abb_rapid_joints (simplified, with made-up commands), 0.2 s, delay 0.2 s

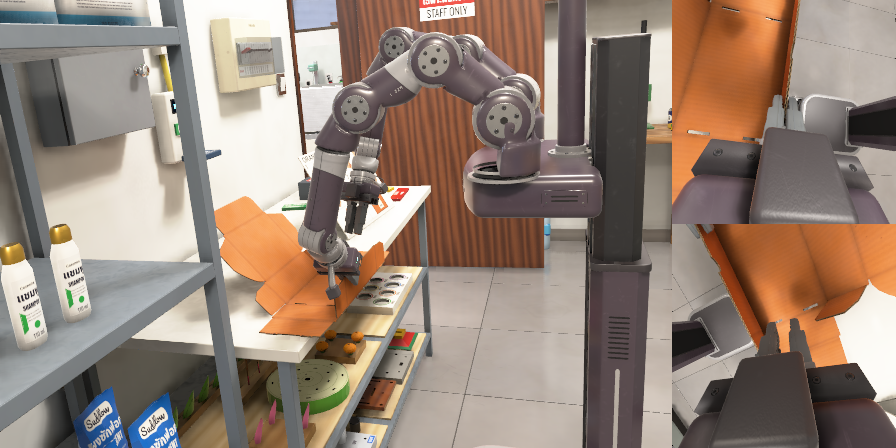R joints 5 48 18 99 -111 -27 34, 472 -127 894, 12 42 -90, 97 -26 1, 17. L joints 8 46 58 60 -113 -51 22, 418 74 837, -3 -73 -68, -100 2 2, 7. Torso joints 782. Base. Camera -29 1336 1339, 34 -90 -27, -94 -33 -9
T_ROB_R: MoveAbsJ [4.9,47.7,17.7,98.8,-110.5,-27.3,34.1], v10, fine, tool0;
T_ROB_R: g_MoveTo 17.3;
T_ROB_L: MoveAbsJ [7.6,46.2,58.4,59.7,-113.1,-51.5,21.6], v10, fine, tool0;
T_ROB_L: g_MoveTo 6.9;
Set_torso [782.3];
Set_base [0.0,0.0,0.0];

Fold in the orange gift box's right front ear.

T_ROB_R: MoveAbsJ [13.7,42.7,28.9,103.9,-104.7,-26.5,10.2], v300, fine, tool0;
T_ROB_R: g_MoveTo 0.0;
T_ROB_L: MoveAbsJ [7.4,46.3,58.1,59.7,-113.5,-51.3,22.0], v10, fine, tool0;
T_ROB_L: g_MoveTo 0.0;
Set_base [-0.1,0.1,0.0];
